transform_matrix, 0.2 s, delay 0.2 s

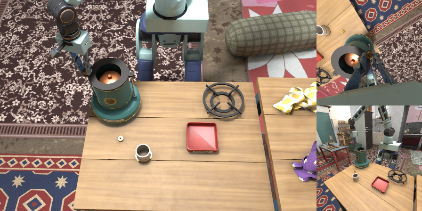R 364 -320 268, 0 0 -100, -29 -96 0, 20. Base. Camera 1042 11 1134, -51 -4 -86, -4 100 -3
matrix: 0.957 -0.289 -0.002 0.364 -0.289 -0.957 -0.002 -0.320 -0.002 0.002 -1.000 0.268; gripper: 0.020
base: 0.000 0.000 0.000

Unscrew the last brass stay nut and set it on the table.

matrix: 0.831 0.556 -0.001 0.362 0.556 -0.831 -0.002 -0.321 -0.002 0.001 -1.000 0.269; gripper: 0.000
